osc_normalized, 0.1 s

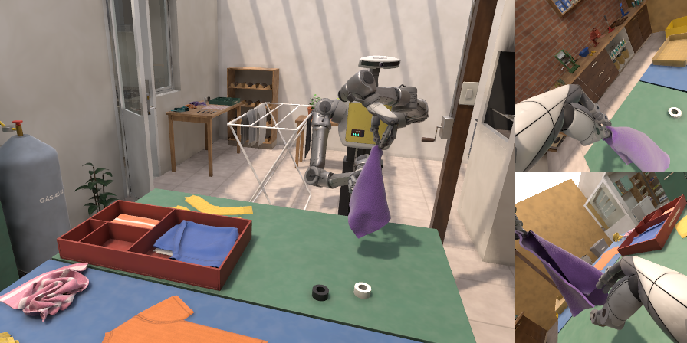R 676 32 1031, 80 54 -24, 56 -83 0, 41, tips 14 22 134, 25 79 135, 6 79 135, -11 80 131. L 788 53 1254, -1 0 -100, -37 -93 0, 0, tips 17 -40 135, 27 -53 135, 6 -54 136, -12 -51 132. Base. Camera 2118 -4 1595, -90 -27 -34, -30 95 2

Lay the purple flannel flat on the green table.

[0.007, 0.011, 0.005, -0.007, -0.010, -0.025, 0.21, 0.000, 0.000, 0.000, 0.000, 0.000, 0.000, 0.000, 0.000, 0.000, 0.000, 0.000, 0.000, 0.000, 0.000, 0.000, 0.002, 0.004, 0.017, 1.00, 0.000, 0.000, 0.000, 0.000, 0.000, 0.000, 0.000, 0.000, 0.000, 0.000, 0.000, 0.000, 0.000, 0.000, 0.000]
